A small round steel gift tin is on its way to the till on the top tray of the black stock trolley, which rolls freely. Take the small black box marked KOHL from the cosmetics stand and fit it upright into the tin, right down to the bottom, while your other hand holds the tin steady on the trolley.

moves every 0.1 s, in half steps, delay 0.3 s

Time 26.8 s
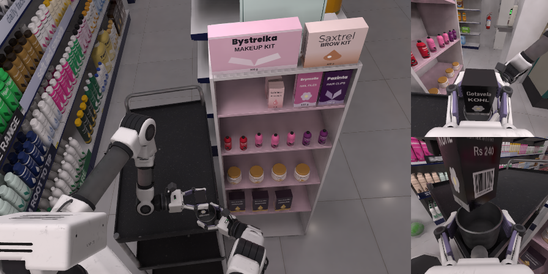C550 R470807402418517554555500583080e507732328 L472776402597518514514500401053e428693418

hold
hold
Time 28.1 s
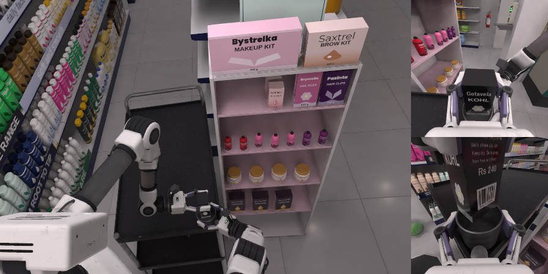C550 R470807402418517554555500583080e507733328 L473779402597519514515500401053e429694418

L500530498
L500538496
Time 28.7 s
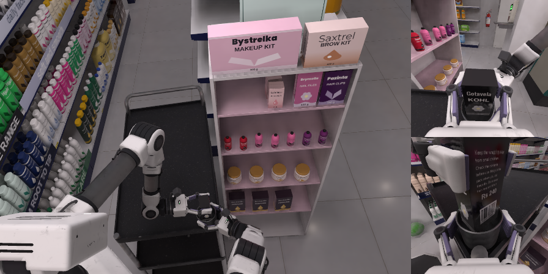C550 R470807402418517554555500583080e507732328 L474787402597519514514500401053e433703416

L500520498
L500514498
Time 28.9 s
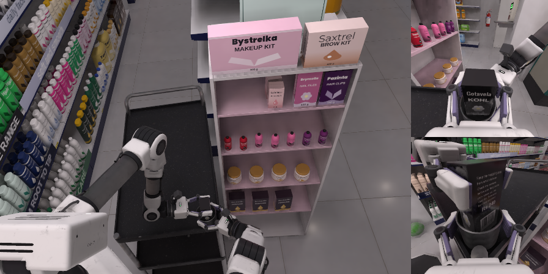C550 R470807402418517554555500583080e507732328 L474792402597519514514500401053e433707415

hold
hold
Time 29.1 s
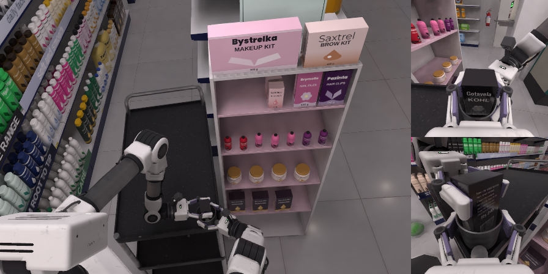C550 R470807402418517554555500583080e507732328 L474794402597519514514500401053e434709414

L500498498
hold
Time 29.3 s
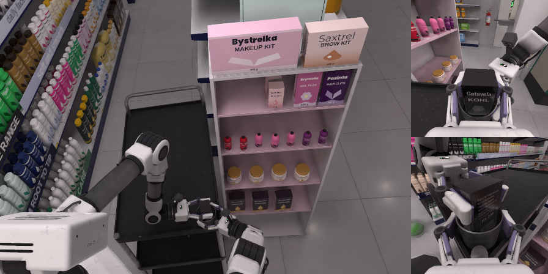C550 R470807402418517554555500583080e506733328 L474795402597519514514500401053e434710414

hold
hold
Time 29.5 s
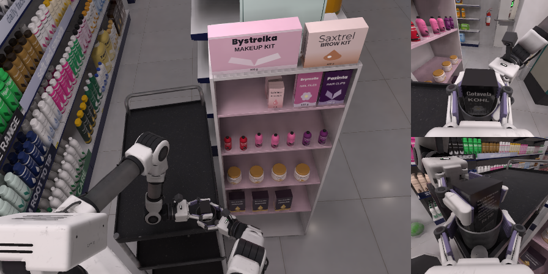C550 R470807402418517554555500583080e506733328 L474795402597519514514500401053e434710414

L500498498500500500519
hold
L500500496
L500500496502500500500
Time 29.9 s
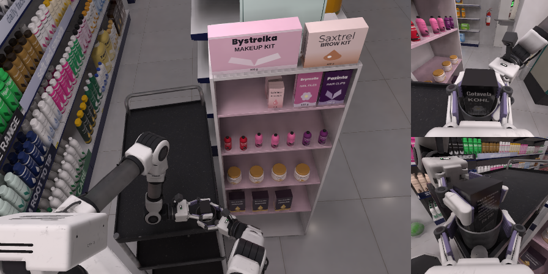C550 R470807402418517554555500583080e506733328 L474795402597519514514500401054e434710414

hold
hold
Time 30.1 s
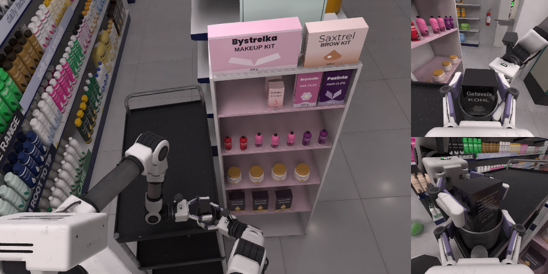C550 R470807402418517554555500583080e506733328 L474795402597519514514499401073e434710414

R500498496500500500515
L500496498
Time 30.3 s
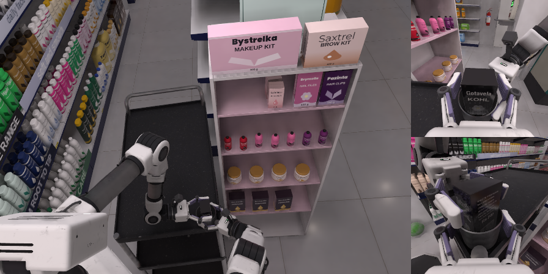C550 R470807402418517554555500583080e506733328 L474795402597519514514500401073e434710414

hold
hold
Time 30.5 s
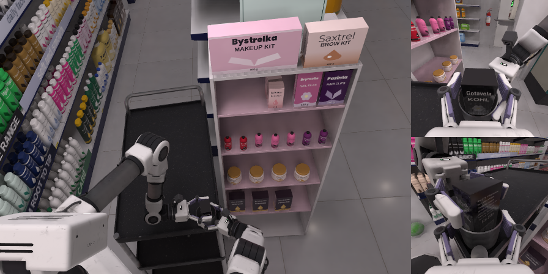C550 R470807402418517554555500583081e506733328 L474795402597519514514500401073e434710414

L500498496500500502507
R511494487 L500498496498500506500
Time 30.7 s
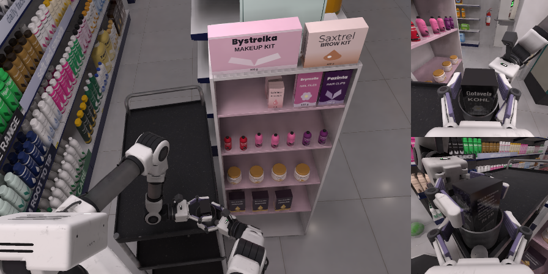C550 R470807402418517554555500583096e506733328 L474795402597519514514500401073e434710414

R527492477 L500498496499500514516
R554486461 L500500498497500522500
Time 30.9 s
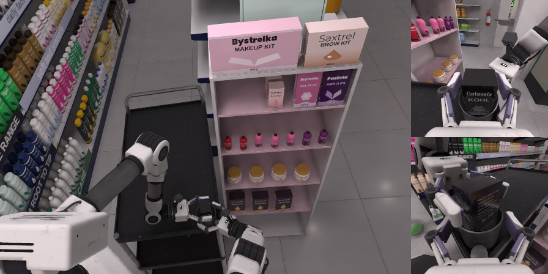C550 R470807402418517554555500583096e507733328 L474795402597519514514500401073e434710414

R574480450 L500500498495500528509
R591470445 L498506496496500532500
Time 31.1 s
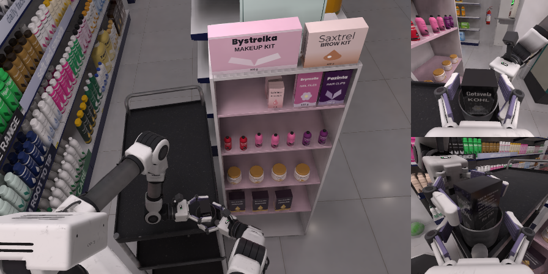C550 R472807401418518554555500583096e508731328 L474795402596523514515500401087e434708414

R597460445 L498514496496500532500
R600452449 L498524496497500528500
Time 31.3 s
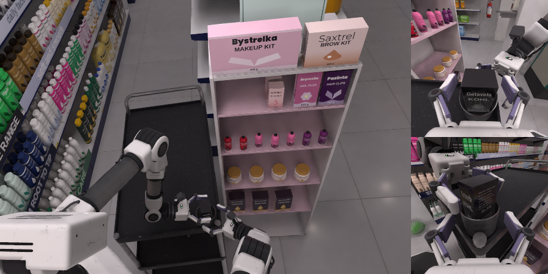C550 R481805395418518555556500583096e513727328 L474795402593534514515500401096e434703415

R600448453 L496532498497500522500
R594450457 L496538496497500520500
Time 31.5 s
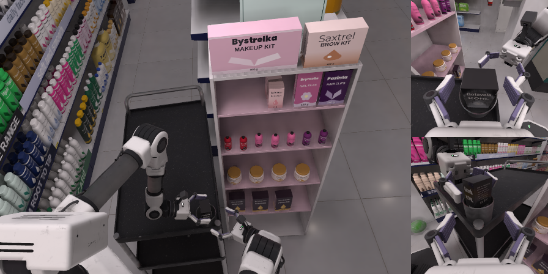C550 R489802391418518555556500583096e520722327 L473796402590542513515500401096e435699415

R588454460 L494538498497500518500
R569464469 L496532496499500514500
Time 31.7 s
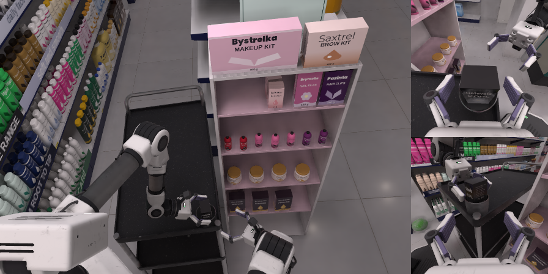C550 R499797387418518555556500583096e526717325 L473800402586549513515500401096e436698414

R547474478 L496524498499500512500
R521486487 L498514496
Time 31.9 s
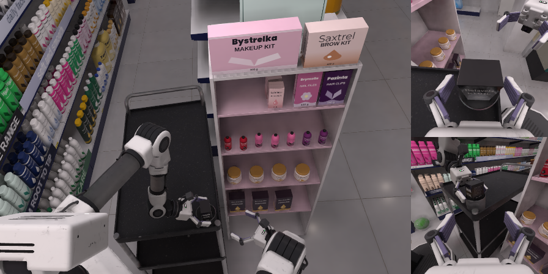C550 R508793383418518555556500583096e532713323 L473804402583554512515500401096e438699413

R508492494500500500500
hold
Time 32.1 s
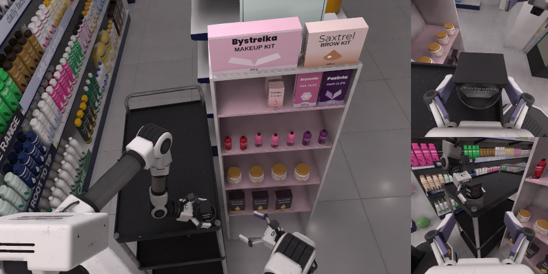C550 R513790381418517555555500583096e535711321 L473807402581557512515500401096e438700413

L498498498500500500474
hold
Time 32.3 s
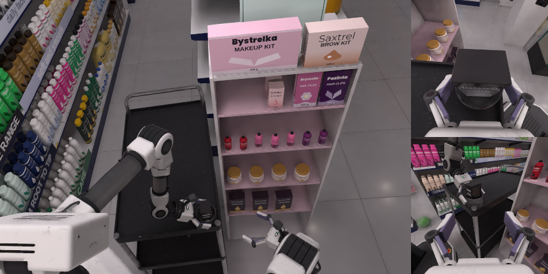C550 R514789380418518555556500583096e536710320 L472807402580558512515500401096e439700412

hold
hold
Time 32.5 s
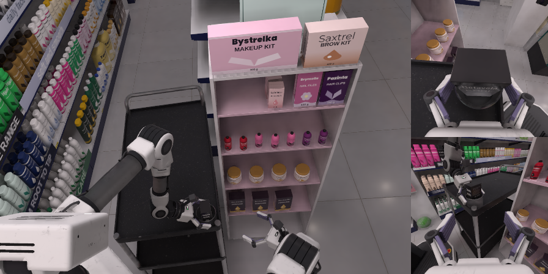C550 R514789380418518555556500583096e536710320 L472807402580558512514500401095e439700412

L500500498
hold
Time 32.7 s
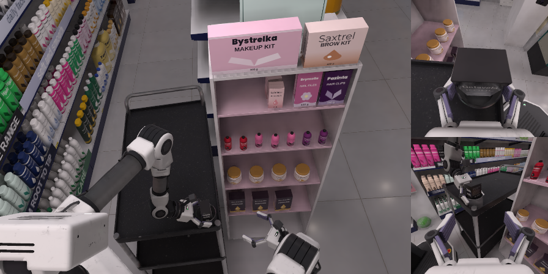C550 R514789380418518555555500583096e536710320 L472807402580558512514500401079e439700412

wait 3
R500496496
hold
hold
R498498496
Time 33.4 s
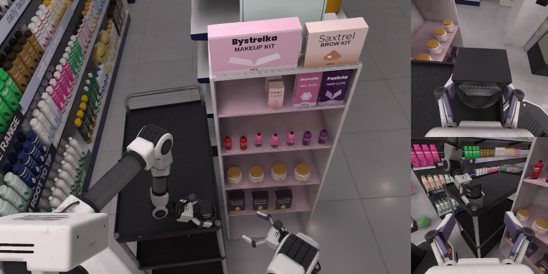C550 R514789380418517555555500583096e536710320 L472807402581558512514500401079e439700412

hold
hold
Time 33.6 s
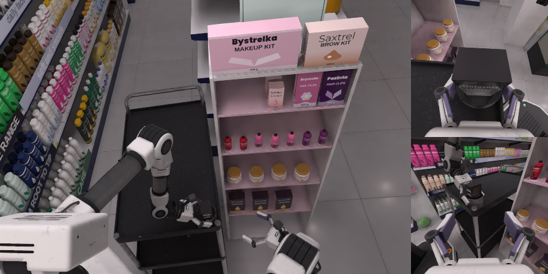C550 R514789380418518555555500583096e536710320 L472807402581558512515500401079e439700412

L490492508500498502500
L477488523500496502500
L460488546502488500500
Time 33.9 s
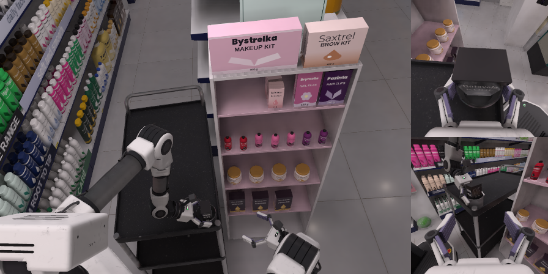C550 R514789380418518555555500583096e536710320 L472807402580558512515500401079e439700412

L445492563502482500500
L435496573500478500500
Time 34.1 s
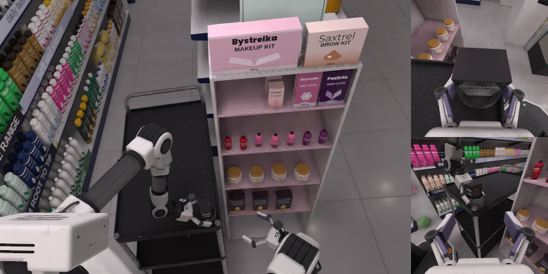C550 R514789380418517555555500583096e536710320 L470806405580559513516500401079e436698414

L434496575500478500500
L436498575500476500500
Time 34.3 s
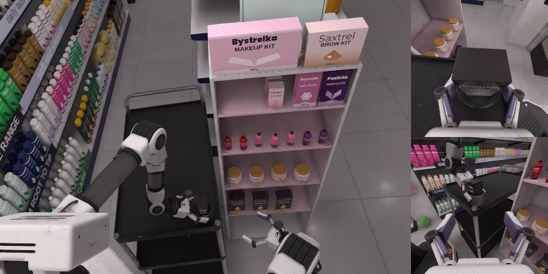C550 R514789380418517555555500583096e536710320 L466806410579559517521500402079e429698418

L435498573502476502500
L441498567500478502500
